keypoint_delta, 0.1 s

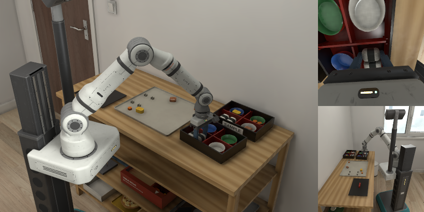R 200 1034 1427, 0 100 0, -73 -1 -68, 53. Base. Camera 1073, 0 52 86, 100 0 0

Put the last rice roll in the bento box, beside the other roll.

R500506500497500497504501503 B500500500
